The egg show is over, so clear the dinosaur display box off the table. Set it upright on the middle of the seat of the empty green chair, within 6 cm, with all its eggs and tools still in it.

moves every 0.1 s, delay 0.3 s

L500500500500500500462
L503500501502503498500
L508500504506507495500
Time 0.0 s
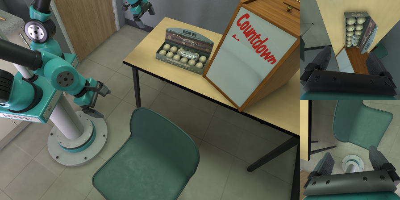C554 R449652354545589505485513402094 L492652498547588502553470579094

L516501507511512490500
L523501509515518486500
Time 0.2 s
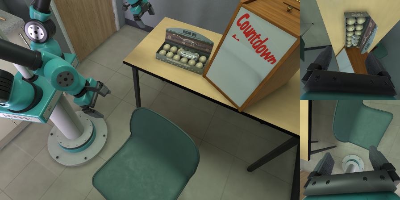C554 R449652354545589505485513402094 L492652498547588502553470579084

L528501511518523484500
L530501512519526483500
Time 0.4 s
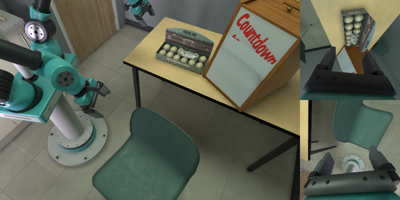C554 R449652354545589505485513402094 L494652500552585503557463573066

L531501512520528483500
L531502512521529484500
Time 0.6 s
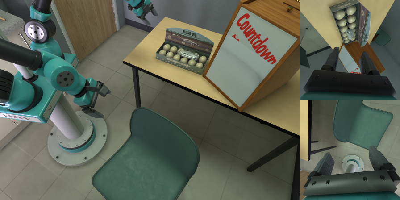C554 R449652354545589505485513402094 L500652502562578505562448559056

L531501512521529485500
L531502511520530487500
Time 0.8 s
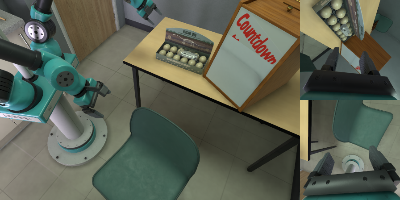C554 R449652354545589505485513402094 L507652504572569502564432537056

L530501511521530488500
L529502511521530490500
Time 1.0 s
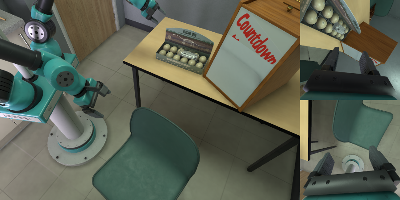C554 R449652354545589505485513402094 L513653507579561495561421511056

L529503511522529491500
L529504511524530492500
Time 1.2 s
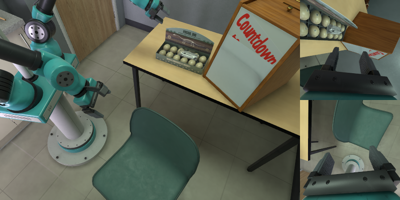C554 R449652354545589505485513402094 L520654509583554486553416485056

L528505511524530494500
L527507511525529495500
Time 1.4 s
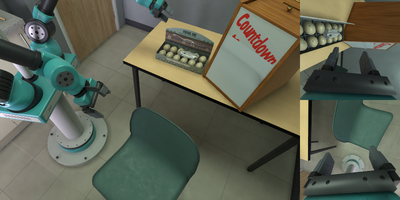C554 R449652354545589505485513402094 L526654512582552475541417461056

L527510511526528497500
L527511510527527499500
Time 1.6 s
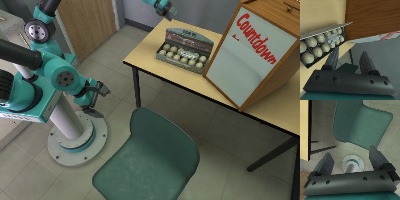C554 R449652354545589505485513402094 L532655514578553466524425439056

L526514509528525501500
L524518508529524503500
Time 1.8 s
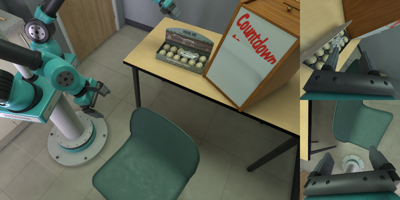C554 R449652354545589505485513402094 L538657517571557460507437422056

L521521505529522505500
L517523501527520506500
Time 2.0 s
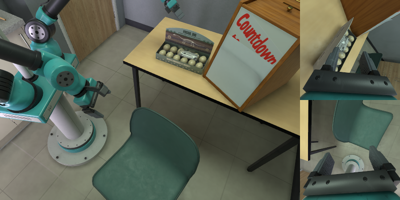C554 R449652354545589505485513402094 L544659519563566459489455411056

L512520499523516506500
L507516499517511505500
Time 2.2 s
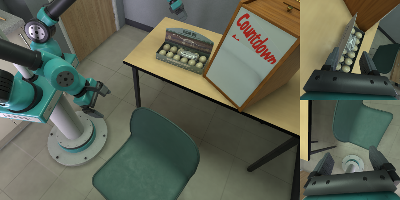C554 R449652354545589505485513402094 L549664521553577464474474407056

L504509498510506503500
L501505499
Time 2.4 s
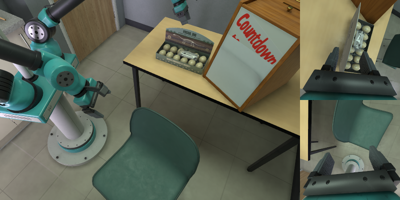C554 R450652354545589505485513402094 L552669521544585472461490408056

L500500500501500500500
hold
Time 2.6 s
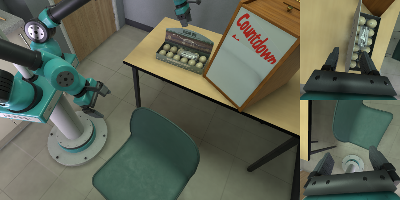C554 R449652354545589505485513402094 L553671521539589479454499411056

L500500499500500500477
L501503497
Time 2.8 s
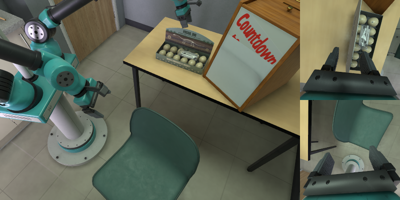C554 R449652354545589505485513402094 L553672521539590480454500411056

L504507494
L507515491
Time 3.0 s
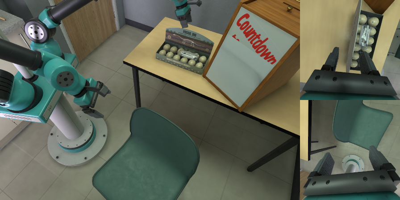C554 R449652354545589505485513402094 L553672521539590480454500411056

L509521488
L511526488
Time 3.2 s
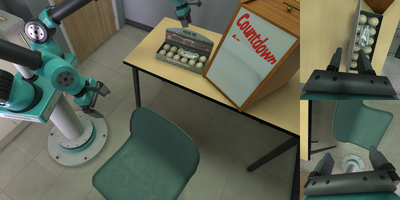C554 R449652354545589505485513402094 L554673520539590480454500411038

L512527490
L510524493
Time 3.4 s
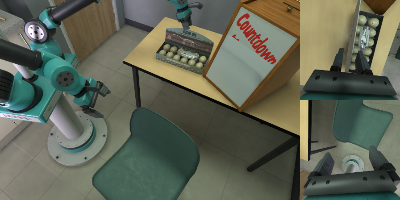C554 R449652354545589505485513402094 L555676518539590480454500411033

L507517496
L505510498
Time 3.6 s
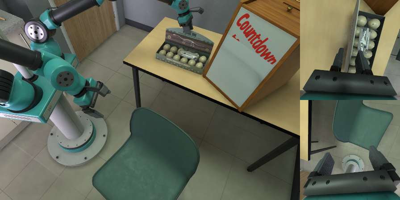C554 R449652354545589505485513402094 L558682515539590480454500411033

hold
hold
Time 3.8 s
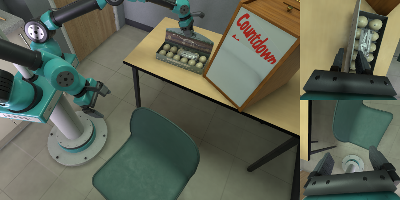C554 R449652354545589505485513402094 L560687514539590480454500411033

hold
L500500500500500500467
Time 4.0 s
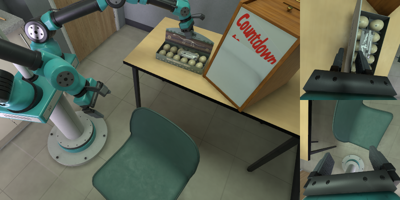C554 R450652354545589505485513402094 L561689514539590480454500411033

hold
hold
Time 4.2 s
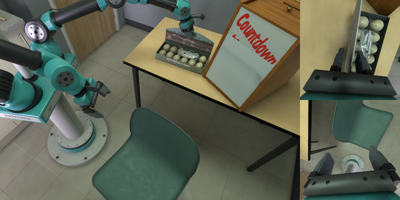C554 R450652354545589505485513402094 L561689514539590480454500411033

hold
hold
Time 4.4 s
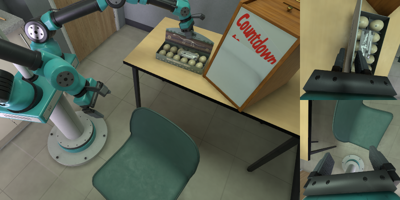C554 R449652354545589505485513402094 L561689514539590480454500411024

hold
hold
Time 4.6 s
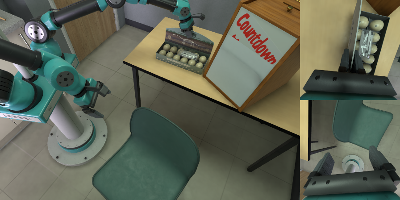C554 R449652354545589505485513402094 L561689514539590480454500411006

hold
L500495500
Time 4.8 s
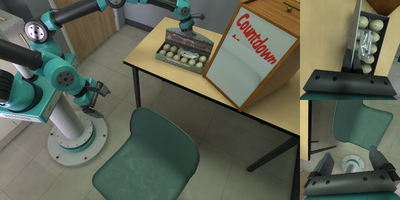C554 R449652354545589505485513402094 L561689514539590480454500411003

L499490501
L495482503500500500500
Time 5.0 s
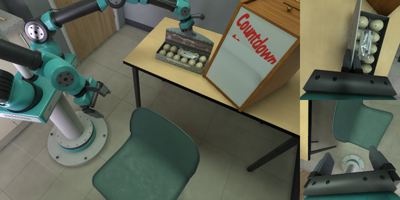C554 R449652354545589505485513402094 L561689514538590480454500411003

L490476505
L484472507
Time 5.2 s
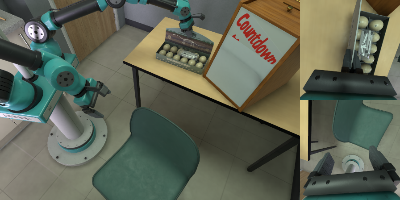C554 R450652354545589505485513402094 L561688514539590480454500411003

L483476508
L486482507
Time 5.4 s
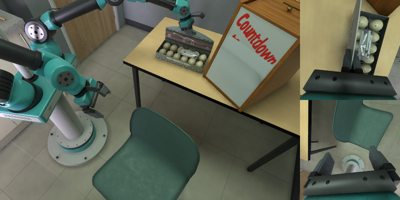C554 R450652354545589505485513402094 L560685515540590482454503411003

L490488504
L494492502
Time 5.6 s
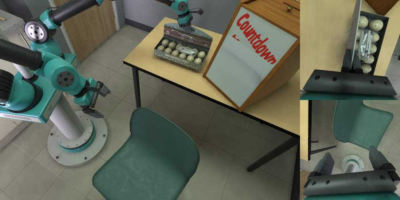C554 R450652354545589505485513402094 L556680516539590482454502411003

hold
L499497500497500502500
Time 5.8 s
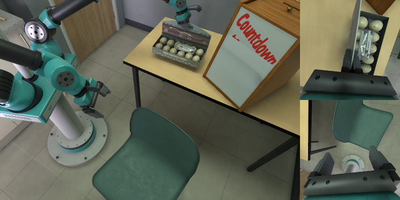C554 R450652354545589505485513402094 L554678518539590482454502411003

hold
L499497500496500502500
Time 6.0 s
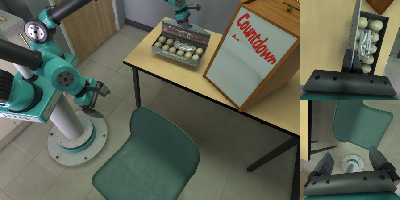C554 R450652354545589505485513402094 L553677518539590482454502411003

hold
hold
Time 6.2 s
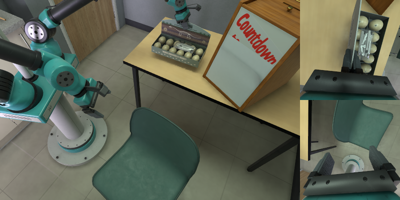C554 R450652354545589505485513402094 L553677518539590481454501411003

L498496499
hold
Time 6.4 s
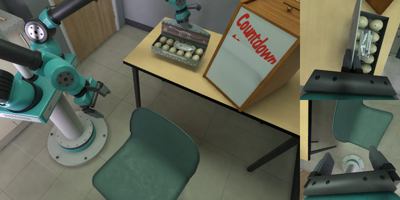C554 R450652354545589505485513402094 L553677518539590480454500411003

R499500497 L497495497
R497500493500501500500 L494494493
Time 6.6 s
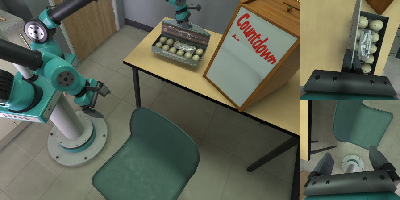C554 R450652354545589505485513402094 L553677518539590480454501411003

R495500486500503500500 L490491486
R493500478500505500500 L485487479
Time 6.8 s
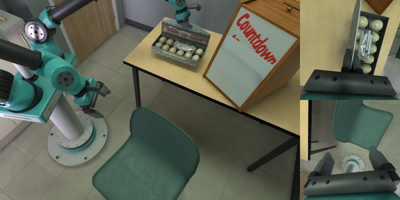C554 R450652354545589505485513402094 L553677518539590480454500411003

R491500471500506500500 L481484471496501502500
R488500465500509500500 L477482465
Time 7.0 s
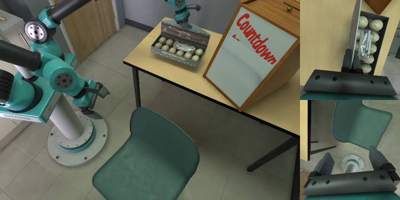C554 R449652352546589504484513402094 L552676516539590480454501411003

R486499462500511500500 L473480460497502502500
R484499461500511500500 L472478458
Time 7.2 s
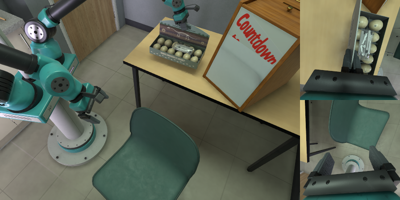C554 R447652347546589503480513403094 L549674511539590480454501411003

R485500464500510500500 L471479457497502503500
R487500470499508500500 L472479457
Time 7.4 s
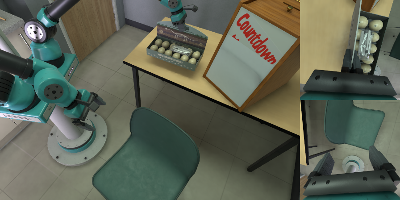C554 R444652339546589499473513405094 L544671502539590479453500412003

R489500476499505500500 L472480457497502502500
R492499483500503500500 L474481457497502502500
